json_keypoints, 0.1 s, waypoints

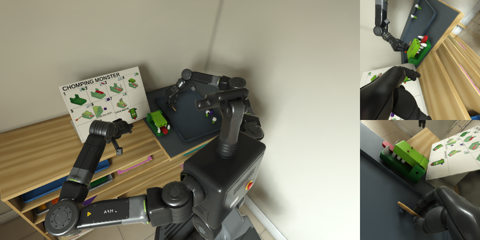R 597 -269 830, 0 0 -100, 24 97 0, 3, tips 16 37 125, 24 56 126, 7 55 126, -10 41 58, -21 40 53. L 517 159 903, 47 0 -88, 0 100 0, 96, tips 15 12 123, 24 -106 124, 6 -106 125, -10 -40 66, -21 -39 60. Base. Camera -86 457 1663, 46 -56 -69, -69 -71 12
{"right": {"points": [597.1, -268.5, 949.8, 594.3, -280.1, 829.8, 600.0, -257.6, 829.7], "thumb": [15.6, 37.3, 124.7], "index": [24.1, 55.7, 125.6], "middle": [6.8, 55.4, 126.4], "ring": [-9.6, 40.6, 57.9], "little": [-21.4, 40.4, 52.8]}, "left": {"points": [461.1, 159.1, 1009.1, 517.0, 217.1, 902.9, 517.3, 101.1, 903.0], "thumb": [15.1, 12.2, 123.0], "index": [23.6, -105.9, 124.3], "middle": [6.4, -106.2, 125.1], "ring": [-9.6, -39.9, 65.8], "little": [-21.3, -38.7, 60.0]}, "base": [0.0, 0.0, 0.000]}

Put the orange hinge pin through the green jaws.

{"right": {"points": [597.5, -249.9, 982.8, 595.8, -263.2, 863.1, 599.0, -243.5, 862.6], "thumb": [16.4, 48.9, 120.8], "index": [23.0, 50.7, 123.8], "middle": [5.6, 49.3, 123.9], "ring": [-9.7, 40.6, 57.7], "little": [-21.1, 40.7, 52.3]}, "left": {"points": [461.4, 160.4, 1009.1, 518.0, 217.8, 903.0, 516.6, 101.8, 902.9], "thumb": [15.1, 12.3, 122.7], "index": [23.7, -105.4, 124.8], "middle": [6.3, -105.4, 125.9], "ring": [-9.6, -40.3, 65.5], "little": [-21.1, -38.6, 60.0]}, "base": [0.4, -0.7, 0.000]}
